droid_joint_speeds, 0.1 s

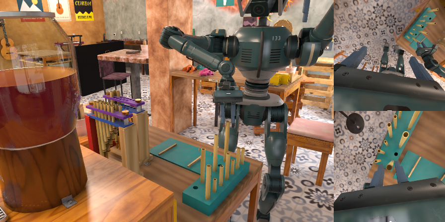R joints 107 37 -120 117 -109 57 71, 462 -117 232, 35 10 -93, 27 -96 0, 28. L joints 142 15 -124 54 -41 108 -149, 492 162 612, 0 0 -100, 0 -100 0, 110. Torso joints 424. Base. Camera 1423 -69 615, -90 -28 -34, -29 96 -2

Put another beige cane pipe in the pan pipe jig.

[0.00, 0.00, 0.00, 0.00, 0.00, 0.00, 0.00, 0.78, 0.00, 0.00, 0.00, 0.00, 0.00, 0.00, 0.00, 0.00, 0.000, 0.000, 0.000, 0.00]
